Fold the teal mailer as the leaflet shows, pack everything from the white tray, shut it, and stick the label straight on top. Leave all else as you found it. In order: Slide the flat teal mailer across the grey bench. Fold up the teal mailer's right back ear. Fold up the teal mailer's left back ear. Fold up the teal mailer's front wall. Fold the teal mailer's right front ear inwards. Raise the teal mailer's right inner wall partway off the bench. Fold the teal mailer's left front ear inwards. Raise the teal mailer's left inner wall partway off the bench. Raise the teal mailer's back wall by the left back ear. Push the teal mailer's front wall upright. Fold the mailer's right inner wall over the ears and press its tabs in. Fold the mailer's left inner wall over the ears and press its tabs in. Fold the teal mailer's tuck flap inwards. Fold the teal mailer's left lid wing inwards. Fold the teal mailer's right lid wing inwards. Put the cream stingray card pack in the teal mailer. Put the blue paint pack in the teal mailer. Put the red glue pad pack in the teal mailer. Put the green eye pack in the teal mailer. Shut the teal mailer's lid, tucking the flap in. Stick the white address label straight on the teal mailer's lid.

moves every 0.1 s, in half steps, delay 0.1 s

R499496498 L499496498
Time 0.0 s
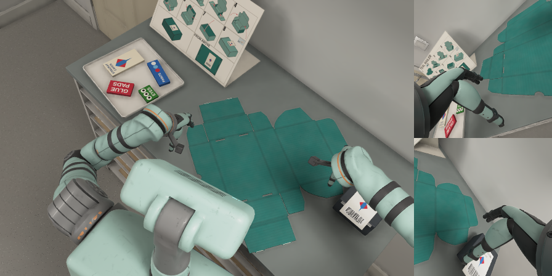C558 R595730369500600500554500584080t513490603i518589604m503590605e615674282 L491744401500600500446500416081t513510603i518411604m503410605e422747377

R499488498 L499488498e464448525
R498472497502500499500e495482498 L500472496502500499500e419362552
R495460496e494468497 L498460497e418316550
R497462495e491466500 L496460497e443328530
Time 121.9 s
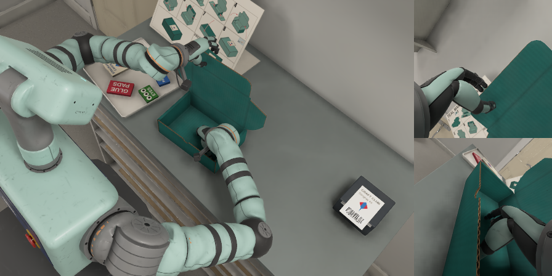C558 R509776412500600500463500593060t513490603i513589604m505537562e535727321 L511711445538585537439553441033t513484604i518438605m504438605e421712453

L503550505496500505500e488516496
L500540503503500498500e486516498
Rt498505500 L498516501514500485500e483514500
L497502500521500478500e481514501
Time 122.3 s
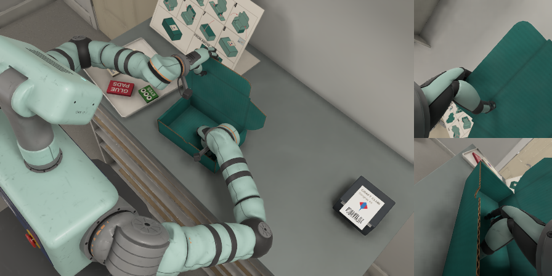C558 R509776412500600500463500593060t513490603i513589604m505537562e535727321 L511720446539584538440555442034t513484604i518438605m504438605e418715453

Ri501499500 L498500497523500477500
Rt499505501i500498500 L496502498524500476500
Ri500497500 L496502498524500476500
Ri500496501 L495502496524500476500t500498501i499501500
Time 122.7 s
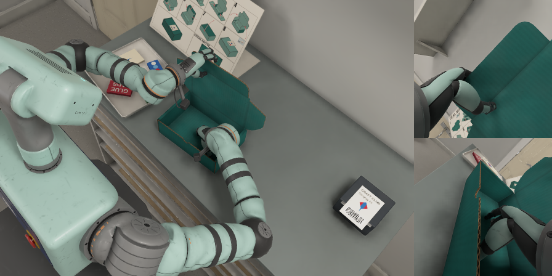C558 R509776412500600500463500593060t513490602i513589603m505537562e535727321 L511719446552568552452574453036t513485604i518437605m504438605e414719453

Ri500494502 L494502495525502473500e487508499
Ri500492502 L495502496525502473500t500496500i499502500e490506500
Ri501491503 L494502499526500474500
Ri501489503 L496502498522500480500
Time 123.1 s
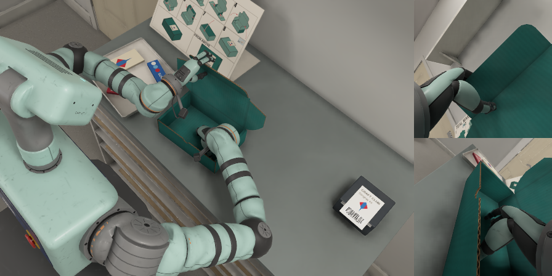C558 R508776412500600500463500593060t513490602i513588603m505537562e535727321 L510719445563547562466588468036t512486605i517437606m504438605e412721452

Ri501488503 Lt501495500i500503500
Ri501487503 L500498503
Ri501486503 Li500502499
Ri501487503 L500498503t501495499
L500500503502500496500t501496499i500500499m500498500
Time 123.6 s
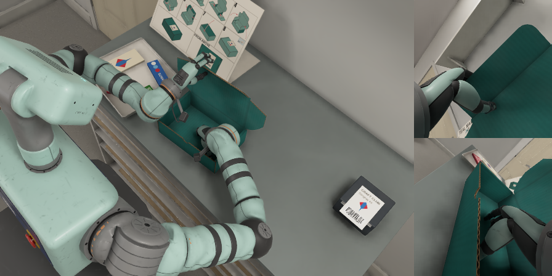C558 R508776413500600501463499593059t513490602i513586604m505537562e535727321 L509719444566539565472592474035t512485605i517438605m504438605e411723452

L496506498504500495500t501503499i501493500m500493500
L494514495505500494500t501510500i501486501m500488500
L493520493504502492500t501519500i500479500m500484500
L493522493505502494500t501524499i500477498m500483500
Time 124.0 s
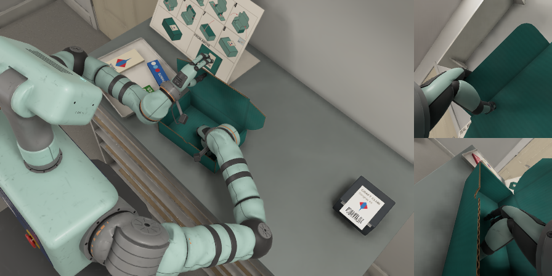C558 R508776412500600501463499593058t513490602i513585605m505537562e535727321 L509720444566536566474593475044t513487604i518429605m504431605e411724451

L494520495504500495500t500518498i499481495m500484500
L495520496504500495500i499489495
L495520496505500497500t499503499e499506496
Rt500505501 L496518498505500497500i499502501e499504496
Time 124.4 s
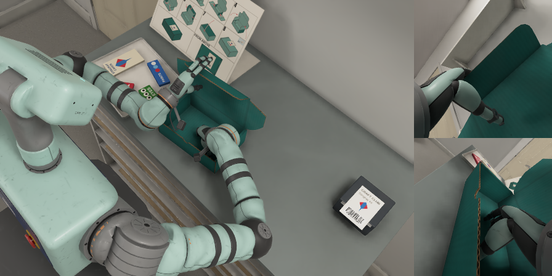C558 R508776412500600501463499593058t512490602i513585605m505537562e535727321 L507724441568532566477595478081t513510603i518402600m503412606e409727449

L497518500505500494500i499507503e498508494
L497518500505500494500i500511505e500510493
L499518498504500495500i500512505e501510494
Rt500504500 L498516501504500495500i500512504
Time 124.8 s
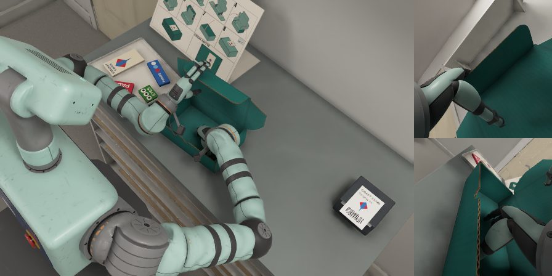C558 R508776413500600501463499593058t513490603i513585605m505537562e535727321 L506728441569527567480596482081t513511603i518406601m503410606e409729448

L500514503505500494500i499511503
Rt500505501 L501516502507500493500i499509502
Rt500504501 L502514503505500494500i499507502
L501512504505500494500i500506501
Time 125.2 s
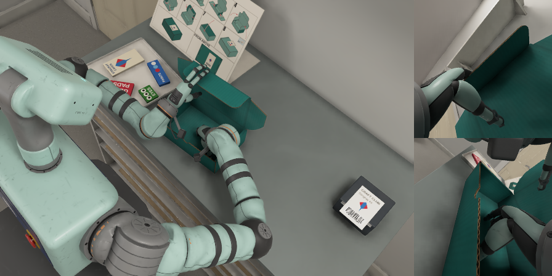C558 R508776413500600501463499593058t513490602i513585605m505537562e535727320 L506731440570521568485598486081t513511603i517418605m503410606e409731447

L501512504507500493500
L503512505505500494500i500508501
L503514505505500494500
L503514505505500494500i499511502
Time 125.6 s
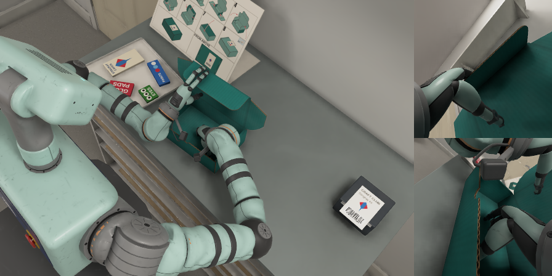C558 R508776413500600501463499593058t513490602i513585605m505537562e535727320 L507733441571514569490599490081t513511603i518415605m503410606e410733445

hold
L501506504
Li500513503
Lm500501500
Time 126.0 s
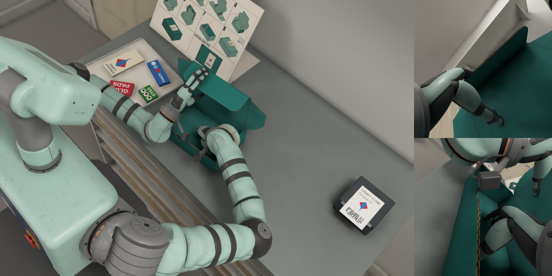C558 R508776413500600501463499593058t513490602i513585605m505537562e535727321 L507735441572510569493599493081t513511603i517413604m503410605e411734444

hold
L498488504496498505500
L495456506489498512500e492472523
L490436517481500518500e484456536
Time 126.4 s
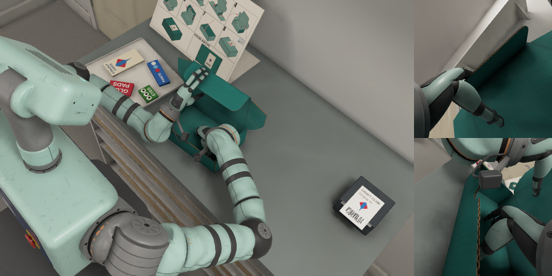C558 R508776413500600501463499593058t513490602i513585605m505537562e535727321 L507734441571512569491599492081t513511603i518415605m503410605e410733445

L486434532478500520500e474450540
Rt500505501 L471450545479500519500i499501500e459452539
L443474557483500517500i500495499e429452538
L423498561484500516500i500488498e408450533
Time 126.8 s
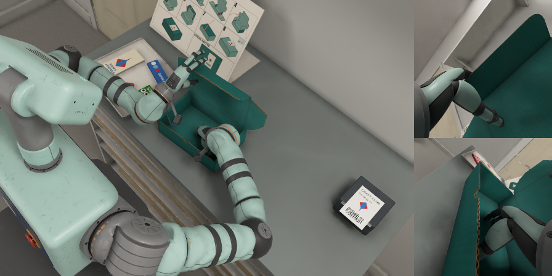C558 R508776413500600501463499593058t513490602i513585605m505537562e535727320 L503722448568533566476594477080t513511603i517425607m503410605e404723453

L422516559483502517500i501487498e405446525
Ri500489502 L430538549482504520500e414448516
Rt500504500 L444564535482508523500i500497499
L457584523478510525500
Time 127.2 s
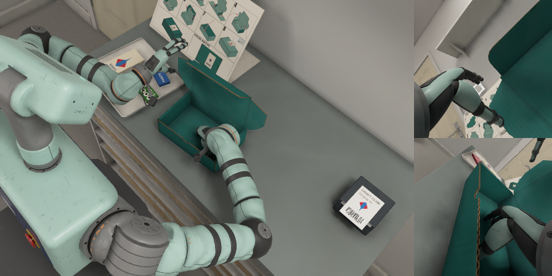C558 R508776413500600501463499593058t513490603i513585605m505537562e535727320 L486727460563550559463587466081t513511603i518413605m503410605e384711459

L461590518478510525500i500498499
Rt501505501 L469572512482508520500e476480500
L486534505
hold
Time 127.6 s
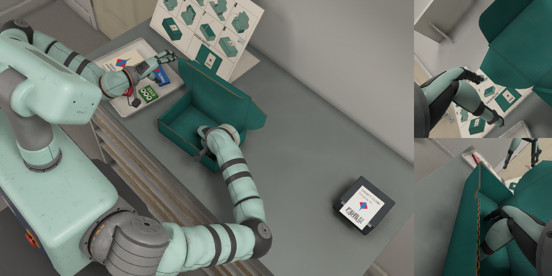C558 R508776413500600502463498593058t513490602i513584605m505537562e535727320 L477746464557568545446573457081t513511603i518413605m503411605e374706459

L500498497
hold
Ri501489502
L502498499
L503498498
L503498498
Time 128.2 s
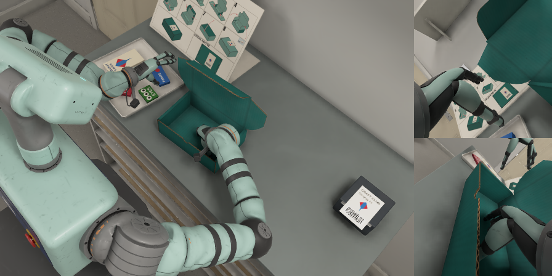C558 R508776413500600501463499593058t513490602i513584605m505537562e535727320 L477747464556569545446572457081t513511603i517414605m503410605e374706459

hold
L502498499500502500500
hold
hold
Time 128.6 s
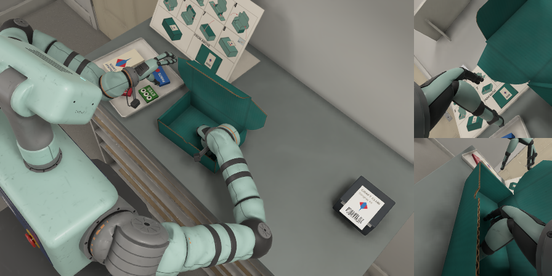C558 R508776413500600501463499593058t513490602i513584605m505537562e535727320 L477747464557569544446572457081t513511603i517414605m503410605e374706459

hold
hold
L512498489
L521498478
L511498470
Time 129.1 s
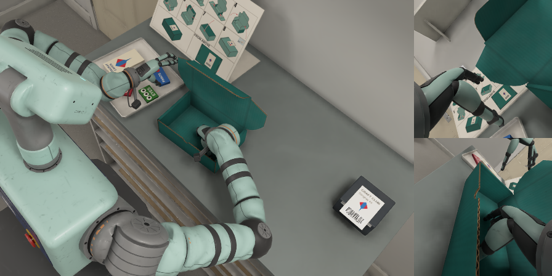C558 R508776413500600501463499593058t513490602i513584605m505537562e535727320 L479747463557569544445572457081t513511603i518414605m503411605e375707459

L494496467
L486496456i501496499
L488496445501500502500i502495499e505520494
L500496437i503495498e517528493
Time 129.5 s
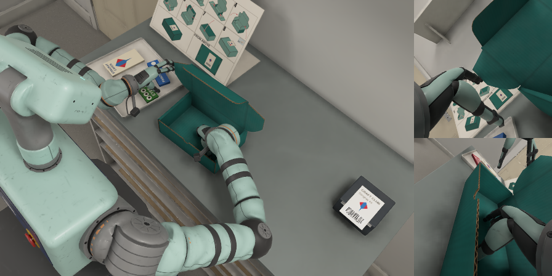C558 R508776413500600502463498593055t514491603i512582606m505537562e535727320 L477747455556569545446572457081t513511603i515414605m503410605e376711458

Ri502493501 L513496432i504494498e529542489
L530496438e542546487
Rt499503500 L542498449i504495499e552544488
Ri503494501 L550498463i504497499e557536487
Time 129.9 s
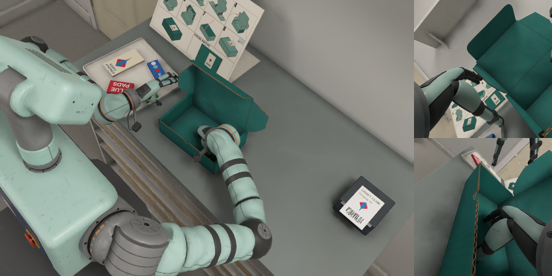C558 R508776413500600502463498593054t514492603i512581606m505537562e535727320 L481746442556569545445572457081t513511603i517410604m503410605e382719455

L550498474e554526489
L552498488e550514492
L553498499i502499500e545506495
R499514496i503493502 L550500512e539496500
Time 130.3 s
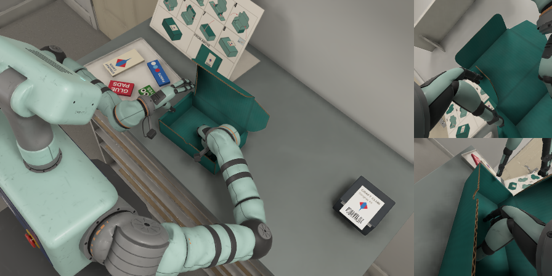C558 R509776413500600502463498593054t514492602i513581605m505537562e535727320 L492747438556569545445572457081t513511603i519410604m503411605e394725453

L545500522i501499500e532488504
L539498534i500499500e523482508
L530498540e515480511
L517498527i498501500
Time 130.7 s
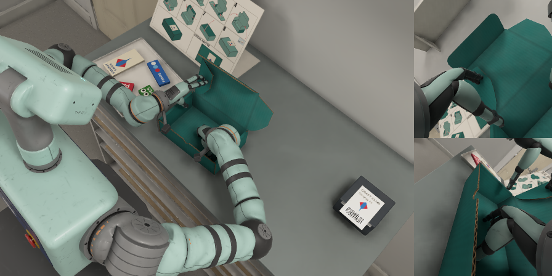C558 R509776413500600502463498593054t514492602i513581606m505537562e535727320 L502747443556569545445572457081t513511603i520409604m504412606e401724453

Ri503494501 Lm499497499
Rt499502500
Lm499496499
Rt500502500i503494501 Lm500496499
L487500492m500495500
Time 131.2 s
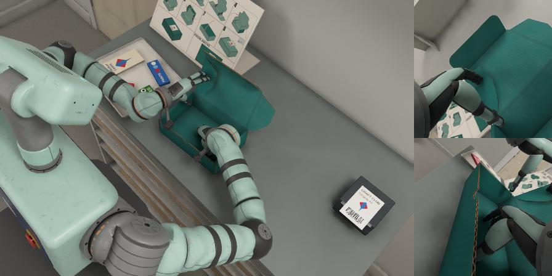C558 R509776413500600502464498593054t514492602i513581606m505537562e535727320 L503747445556569545445572458081t513511603i518410604m503413605e402722454

Rt500502501 L466498472
Ri502494501 L451496458e471516493
L446498455m499498500e470516492
L443498464m500501500e463514492
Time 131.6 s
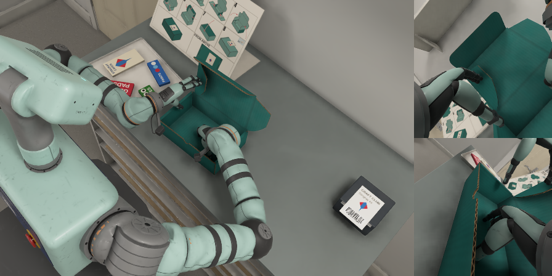C558 R509776413500600502463498593054t515492603i513581606m505537562e535727320 L496746439556569545445572458081t513511603i518411604m504408605e398724453

Rt500502500 L436498479m500502500e450504498
Ri502494501 L432498489i500501500e442494504
L430498498m500502500e437486505
Rt501502500i502493501 L447498501m500501500e452484504
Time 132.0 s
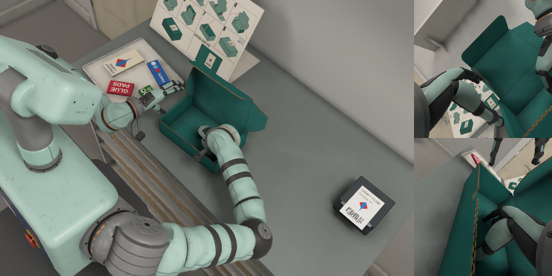C558 R509776413500600502463498593054t515492603i513581605m505537562e535727320 L481746435556569545445572457081t512511603i518411604m503409605e388725453

Ri502493502 L476498500i500499500
L494498499
Rt502502501
L500498500
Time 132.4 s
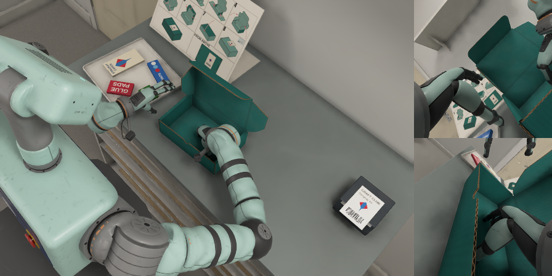C558 R509776413500600502463498593054t515492602i513581606m505537562e535727320 L476746435556569545445572457081t513511603i518410604m503410605e381723453

hold
Rt502502500i502494501
Ri502495501 L498498501
hold
Rt503502500i502496500
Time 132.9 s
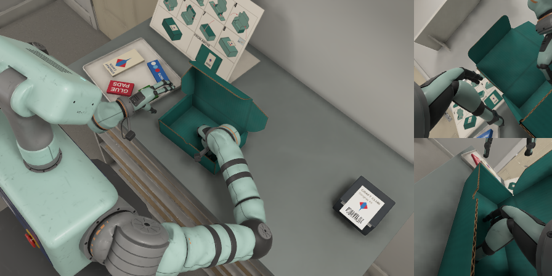C558 R509776413500600502463498593054t515492603i513581606m505537562e535727320 L476746436556570545445572457081t513511603i518410604m503410605e381723453

Ri502496501
Ri502496501
Rt502502500
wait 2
R499468496 L515500490497512510500
R499424496500502500500t502502501 L532500480495524521500
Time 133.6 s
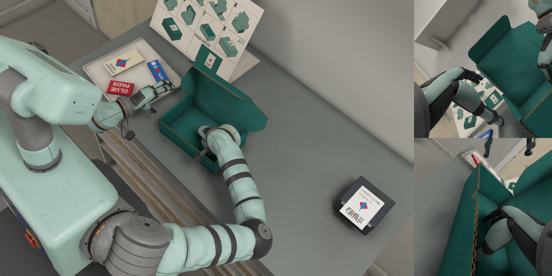C558 R509776413500600502463498593054t515492602i513582606m505537562e535727320 L476746436556570545445572457081t513511603i518410604m503410605e381723453

R504412492510512500500t498498501i500505499 L537498476494526526500
R510428483520522498500t496497501i498510498 L536498475494526526500
R516442477526526499500i498510498 L533500474494528526500e540450523
R520450473526526499500t498498500 L531504478493528525500e539446521
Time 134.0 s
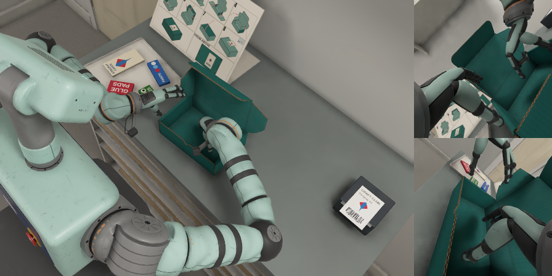C558 R510760411501600509471491595055t515492603i514583606m505537562e540722315 L484747431550581532426559467081t513511603i518411604m503410605e388715458

R528462470526526499500 L529510482493526525500e538452515
R533474467526528499500t500499500 L527516483494526526500e537456511
R540484462526528499500 L524522486494528526500e536458509
R543490457528526498500 L521526488493528525500e536460506
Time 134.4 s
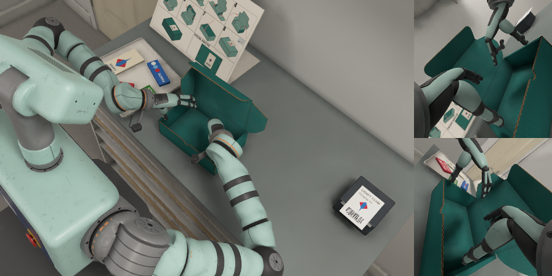C558 R516751406506596528491472596059t513490603i513587605m505537562e539726302 L490751426538591518411541482081t513511603i518411604m503410605e397705461

R545492459527526496500 L519530489493526525500
R546490461525528497500 L518532490496526525500
R547492462526528499500 L514536492496528525500
R549494468528528498500 L513538494493528525500
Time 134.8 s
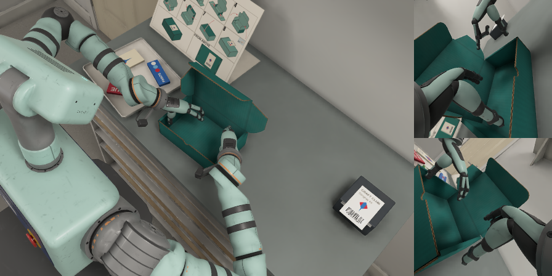C558 R527749398514588545510454588060t513489603i513587605m505537562e532734286 L495758424522597508403522500081t513511603i518411604m503410605e405697462

R549494473527528496500 L513540494493526525500
R552492476527528496500 L513540494494524523500
R550494484528528498500 L509546496497516517500
R549496497525526497500 L505552497499508508500
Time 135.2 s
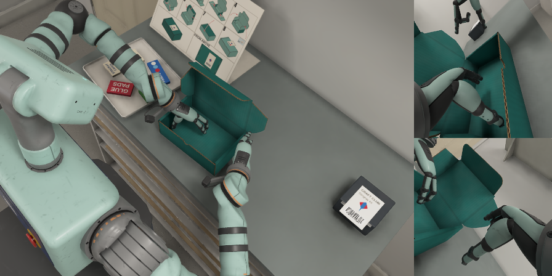C558 R539747392526577558526437573060t513490603i513587605m505537562e519743277 L497768422505600501402504520081t513511603i518411604m503410605e417689460

R555498530515516497500 L499544498
R557498557506508498500 L497528500
R535498544 L496518501
R511500516
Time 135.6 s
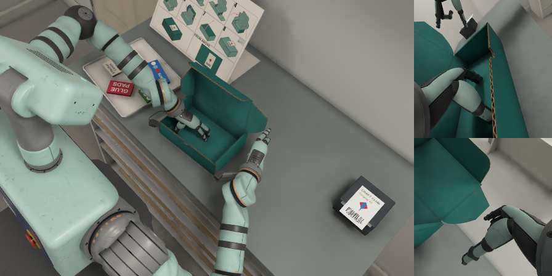C558 R551747397535569563533428561060t513490603i513587605m505537562e514749285 L498776422502600500403502523081t513511603i518411604m504410604e421693458

Lm500501502
hold
Lt500499500
R501498502 Lm500500502
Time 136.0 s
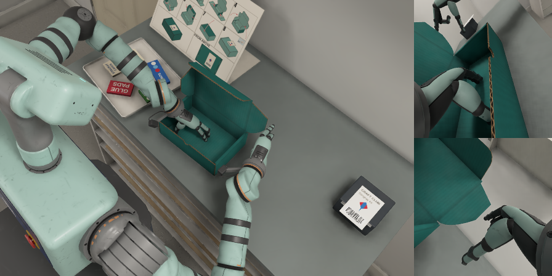C558 R553747399535569563534428561060t513490603i513587605m505537562e515749287 L498776422503600500403503523081t513512603i518411604m504410604e420694459

R502498503 Lt501498501
R502500503 Lm499500503
hold
Lt500498500
